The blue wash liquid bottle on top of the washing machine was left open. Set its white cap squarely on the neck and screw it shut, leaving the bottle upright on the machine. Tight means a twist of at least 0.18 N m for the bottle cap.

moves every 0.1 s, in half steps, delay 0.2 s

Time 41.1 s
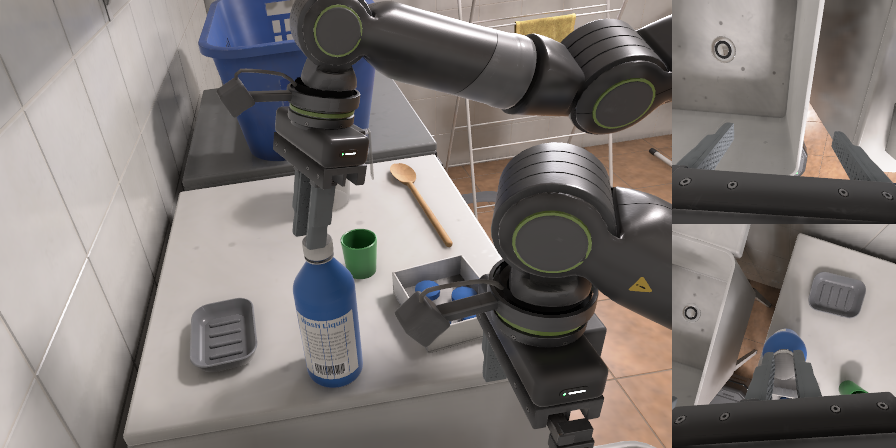C533 R484581371480597487448500585020e565549389 L529601322500600500486500599110e595572301

hold
R506512499
R506526501
R506536501
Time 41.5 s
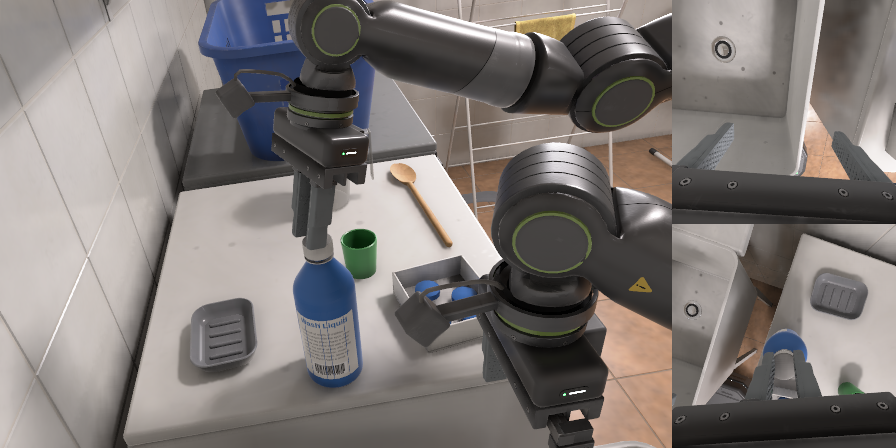C533 R484581371480597487447501585020e565550389 L529601322500600500486500599110e595572301

R507546504501504496500
R505550505501514494500
R505554505501526494500
R505554505501536494500
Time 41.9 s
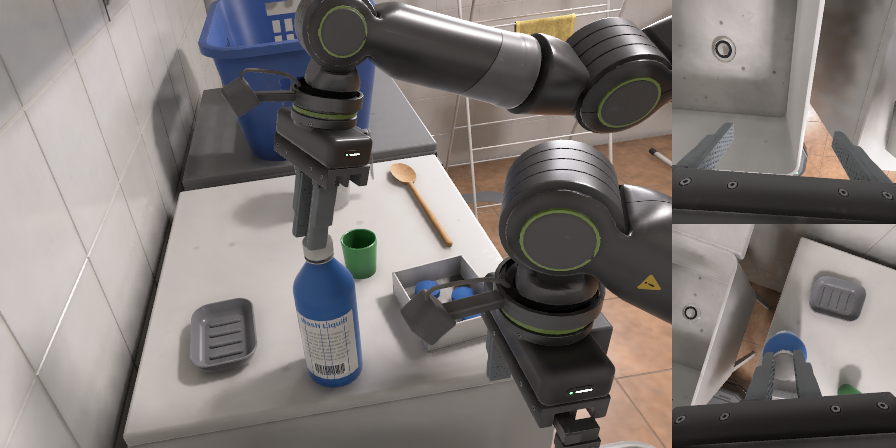C533 R484581371477596487449499586020e566550389 L530600322500600500486500599110e595571301

R505554505499540494500
R503554505499540494500
R505554507501542494500
R505554507499542494500
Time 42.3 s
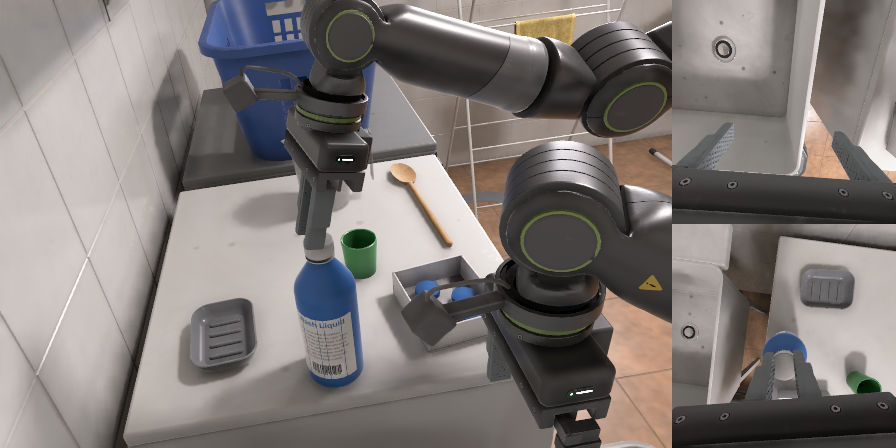C533 R484581371474596492472500596020e566552387 L530600322500600500486500599110e594571300

R505554507499542494500
R505554507499542494500
R507554508499540494500
R507554508499540494500
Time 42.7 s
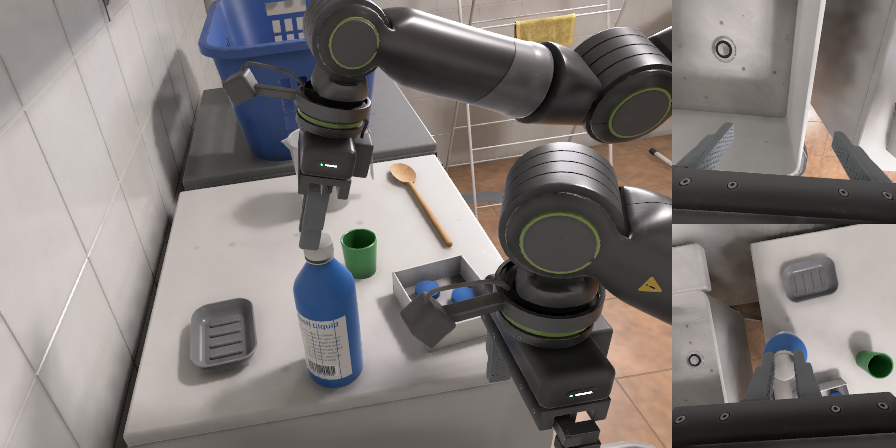C533 R484581372473596500501500600020e566552385 L530600322500600500486500599110e594571300

R507554506499542494500
R507554506499540494500
R507554506499534494500
R507554506499520494500
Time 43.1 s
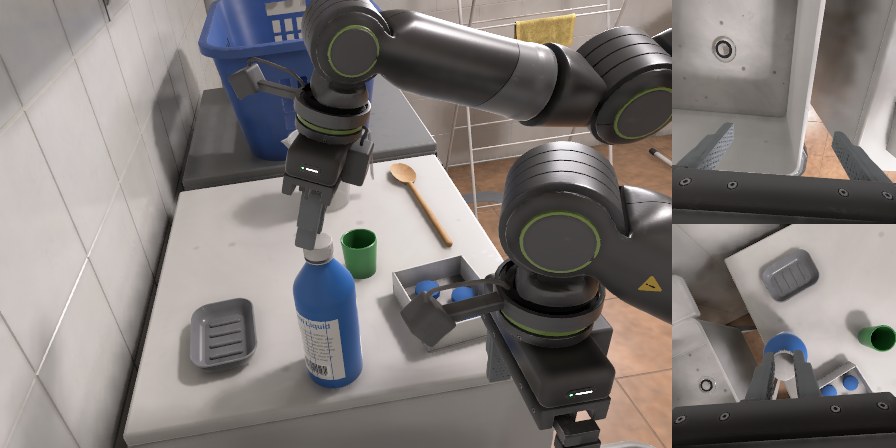C533 R484581372474596507529501596020e566551383 L530600322500600500486500599110e594571300

hold
hold
R505540503497504493500
R503524503
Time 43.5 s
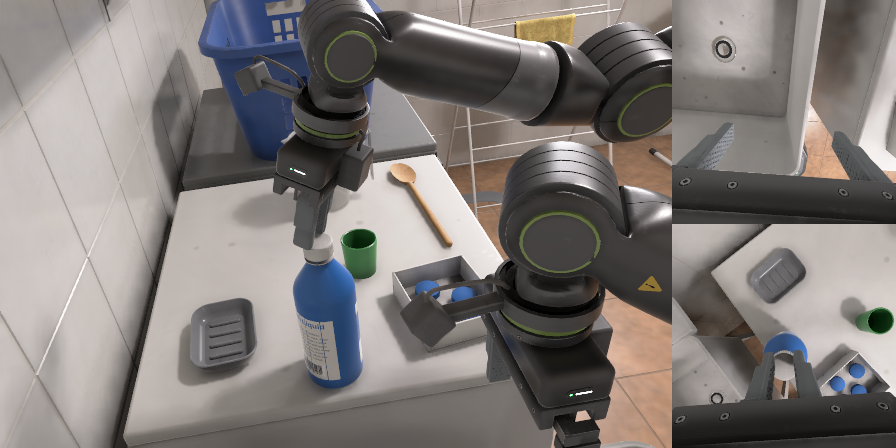C533 R484581372475596510539501592020e566550382 L530600322500600500486500599110e594571300

R504504501
R508484502500502500540
R522460501498500508540
R541444501497498516540
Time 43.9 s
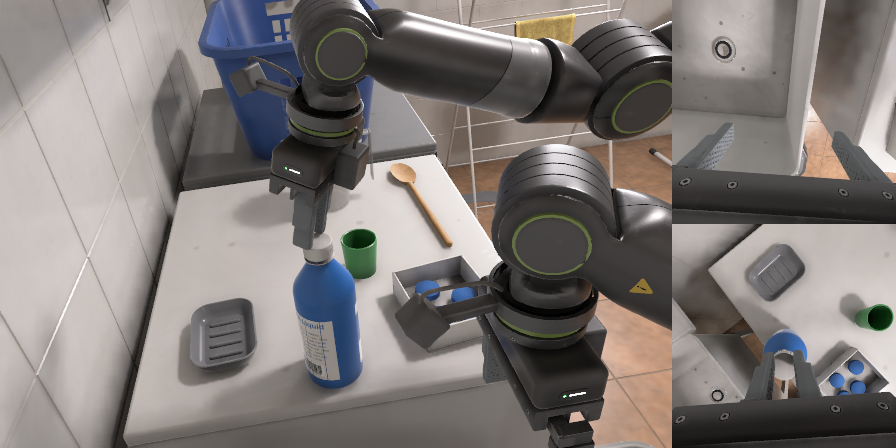C533 R484581373478597509541500591020e565549382 L529601322501600500486500599110e594571300

R559460503496498520540
R567482505495498521528
R564494506495498521500
R560496505495496521500
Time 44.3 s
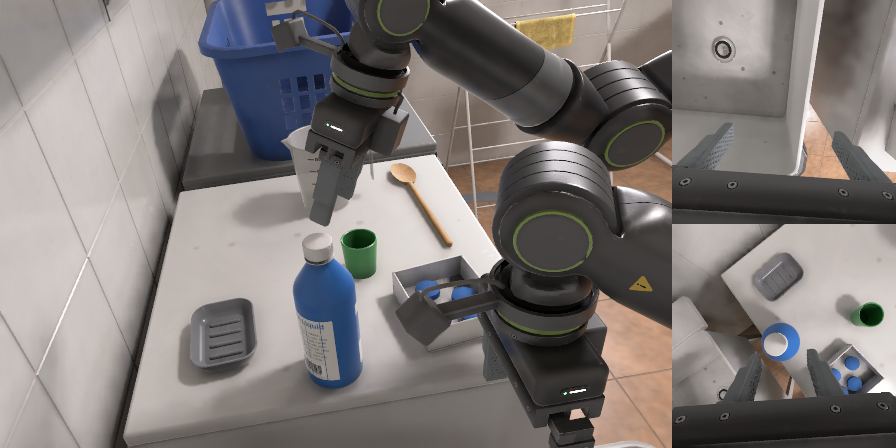C533 R495573374464593506538509592060e571565389 L529600322500600500486500599110e595572301

R552496503496496518500
R540496503497498514500
R526498502498500508500
R514500501499500504500
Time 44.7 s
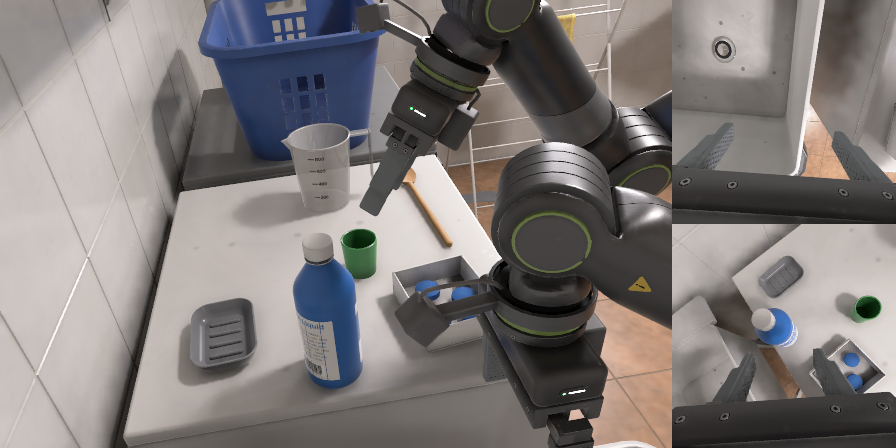C533 R506572375451587502534517592064e578578394 L529601322500600500486500599110e595571301

R504498499
hold
hold
hold
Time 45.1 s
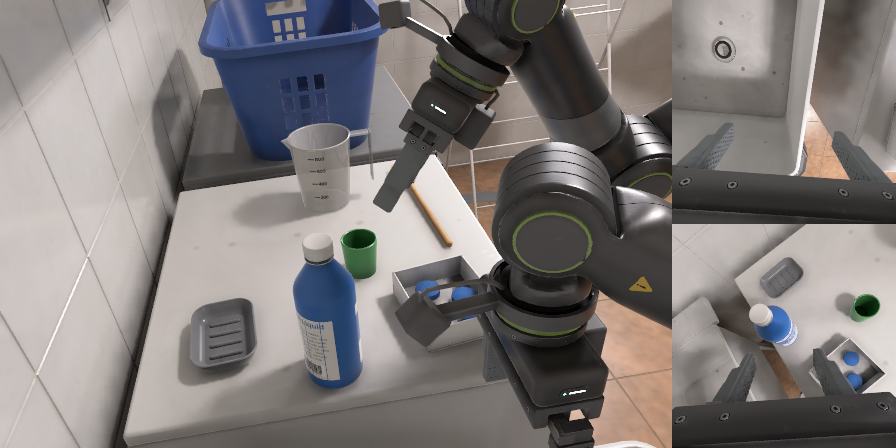C533 R507572375450586501534519592064e579579395 L529601322500600500486500599110e595571301

hold
R500498498
hold
hold
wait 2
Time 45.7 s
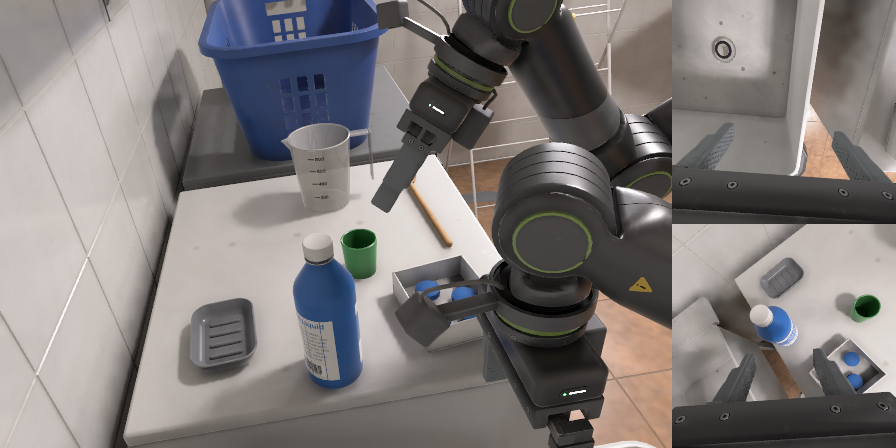C533 R507572375450586501534518592064e579579394 L529601322500600500486500599110e595571301

hold
hold
hold
hold
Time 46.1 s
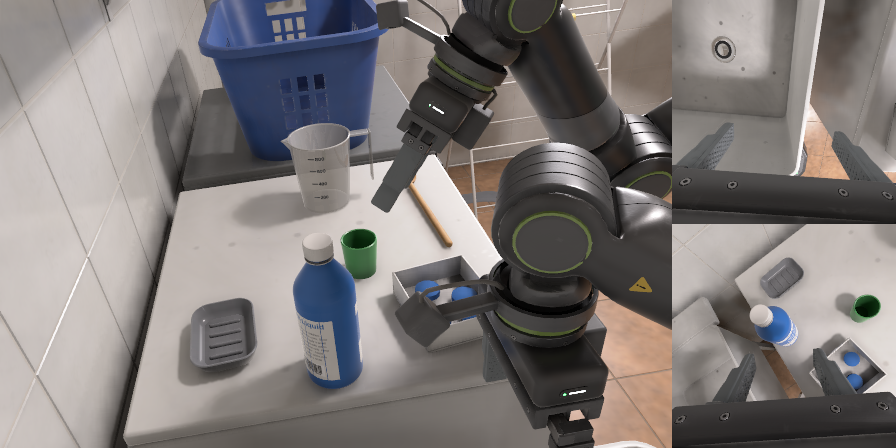C533 R507572375450586501534518592064e579579394 L529601322500600500486500599110e595571301

hold
hold
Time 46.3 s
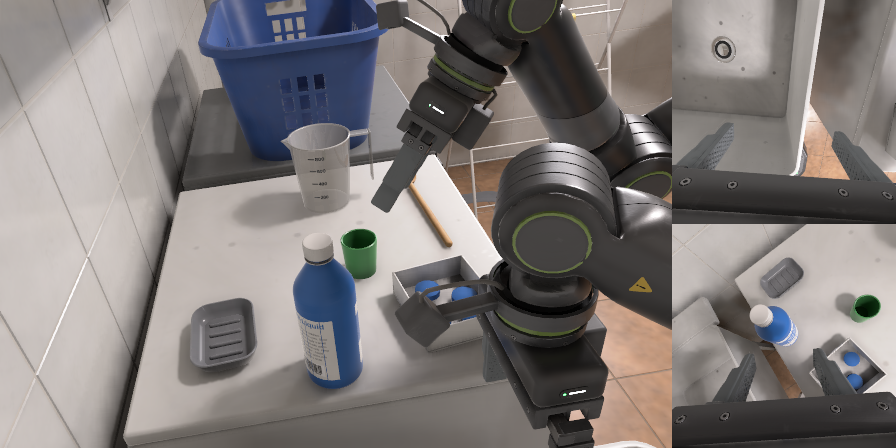C533 R507572375450586501534518592064e579579394 L529601322500600500486500599110e595571301

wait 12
R502498498
done
